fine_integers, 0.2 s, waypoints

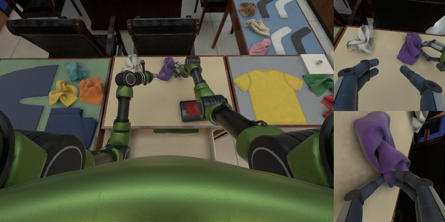R 746 -60 812, 62 52 -59, 45 38 81, 20, tips 0 -19 145, 12 18 146, -12 18 146. L 597 118 947, 67 1 -75, 1 -100 0, 46, tips 0 32 145, 12 -31 147, -12 -31 147. Base. Head 0 69. Camera 90 0 1638, 36 0 -93, 0 -100 0
74601,-5963,81237,10563,22720,11545,2016,0,-1924,14533,1152,1823,14649,-1152,1781,14646,59670,11825,94657,-29316,-121,-11188,4574,0,3200,14548,1152,-3084,14676,-1152,-3082,14661,0,0,0,2,11983

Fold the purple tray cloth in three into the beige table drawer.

74590,-5980,81216,10569,22722,11544,1174,0,-1435,14532,1152,1361,14647,-1151,1288,14644,59686,11819,94648,-29307,-119,-11200,4591,0,3247,14542,1151,-3028,14671,-1152,-3035,14649,3,-4,0,5,11983
